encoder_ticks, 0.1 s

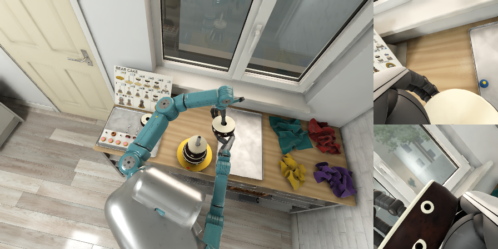R joints 37 -10 -38 95 6 -39 95, 550 166 333, 22 97 -7, 98 -22 -1, 37, tips 14 11 124, 15 83 125, 7 44 72. L joints 104 28 -73 69 83 -115 116, 558 199 369, -11 -50 -86, -19 -84 51, 56, tips 15 -11 124, 24 -82 126, 6 -82 125. Torso joints 338. Base. Camera 36 -70 1263, 35 35 -87, 78 -62 7
2469,1932,1620,3127,2111,1608,3127,37,14,11,124,15,83,125,7,44,72,3233,2370,1219,2828,2990,740,3366,56,15,-11,124,24,-82,126,6,-82,125,338,0,0,2048

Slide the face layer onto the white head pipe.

2471,1933,1621,3126,2113,1608,3126,37,15,12,124,15,83,125,7,44,72,3233,2368,1219,2825,2990,740,3365,55,15,-11,124,24,-82,125,6,-82,125,338,-40,36,2032
